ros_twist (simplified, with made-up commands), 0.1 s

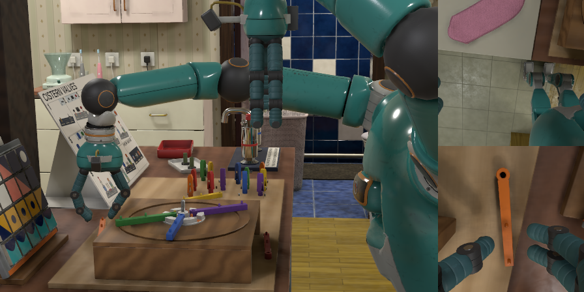R 675 -115 50, 5 0 -100, 98 17 5, 30, tips 0 -25 145, 12 23 147, -12 23 147. L 344 296 324, 0 0 -100, 0 -100 0, 126, tips 0 75 145, 12 -74 147, -12 -74 147. Base. Camera 353 1223 466, 6 -98 -20, -100 -6 -2

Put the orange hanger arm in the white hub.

right_twist: {linear: {x: 0.002, y: -0.019, z: -0.051}, angular: {x: 0.00, y: 0.00, z: 0.00}}
right_gripper: {position: 0.022}
right_thumb: {thumb_x: 0.000, thumb_y: 0.015, thumb_z: 0.001}
right_index: {index_x: 0.000, index_y: -0.018, index_z: 0.000}
right_middle: {middle_x: 0.000, middle_y: -0.018, middle_z: 0.000}
left_twist: {linear: {x: 0.000, y: 0.000, z: 0.000}, angular: {x: 0.00, y: 0.00, z: 0.00}}
left_gripper: {position: 0.126}
left_thumb: {thumb_x: 0.000, thumb_y: 0.000, thumb_z: 0.000}
left_index: {index_x: 0.000, index_y: 0.000, index_z: 0.000}
left_middle: {middle_x: 0.000, middle_y: 0.000, middle_z: 0.000}
cmd_vel: {linear: {x: 0.000, y: 0.000}, angular: {z: 0.00}}
